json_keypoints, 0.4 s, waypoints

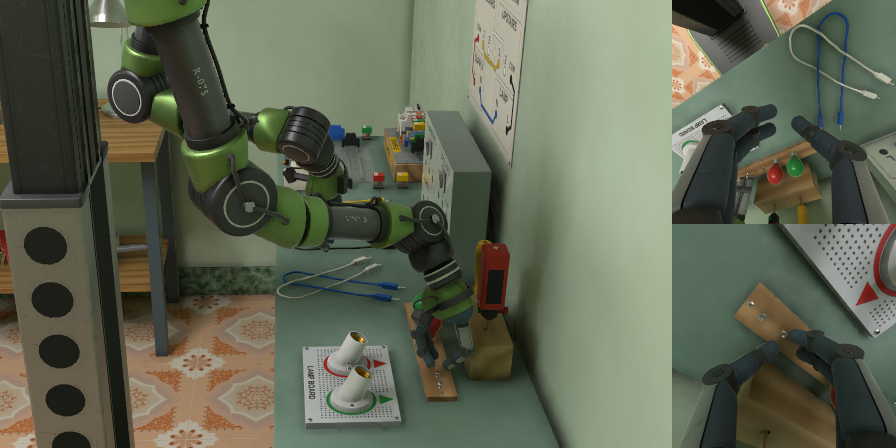R 497 -80 42, -3 3 -100, -74 67 4, 14, tips 0 -14 144, 12 13 146, -12 21 146. L 313 156 155, 0 0 -100, 58 81 0, 16, tips 0 17 145, 12 -16 147, -12 -16 147. Base. Camera 227 -1395 906, 6 91 -42, 100 -6 1
{"right": {"points": [500.5, -83.7, 161.7, 509.3, -91.6, 41.1, 484.4, -69.0, 42.5], "thumb": [0.0, -13.8, 143.8], "index": [11.5, 13.4, 145.7], "middle": [-11.5, 20.5, 145.9]}, "left": {"points": [313.2, 155.3, 275.3, 323.3, 170.4, 155.4, 302.6, 141.3, 155.3], "thumb": [0.0, 16.9, 145.4], "index": [11.5, -16.0, 146.5], "middle": [-11.5, -15.8, 146.6]}, "base": [0.0, 0.0, 0.000]}

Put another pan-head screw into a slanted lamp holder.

{"right": {"points": [499.2, -83.9, 153.1, 508.9, -92.6, 32.4, 482.3, -68.4, 33.9], "thumb": [0.0, -17.6, 145.3], "index": [11.5, 16.5, 146.6], "middle": [-11.5, 15.8, 146.8]}, "left": {"points": [313.4, 155.3, 275.3, 323.5, 170.5, 155.3, 302.7, 141.3, 155.2], "thumb": [0.0, 16.8, 145.2], "index": [11.5, -16.3, 146.7], "middle": [-11.5, -16.1, 146.7]}, "base": [0.0, 0.1, 0.000]}
